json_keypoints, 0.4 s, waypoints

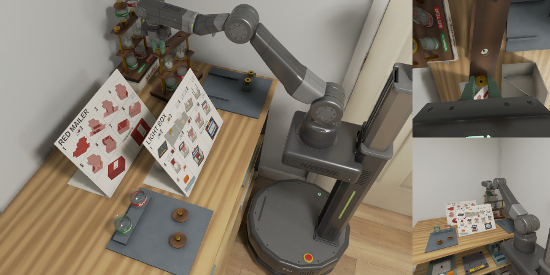R 775 -65 278, 0 0 -100, -100 -1 0, 25. Base. Camera 162 1042 1165, 22 -61 -76, -94 -34 0
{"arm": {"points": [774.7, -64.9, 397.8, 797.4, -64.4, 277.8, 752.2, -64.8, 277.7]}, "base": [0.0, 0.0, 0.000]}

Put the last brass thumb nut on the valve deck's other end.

{"arm": {"points": [774.1, -64.8, 396.8, 780.2, -72.8, 276.8, 768.4, -56.6, 276.8]}}
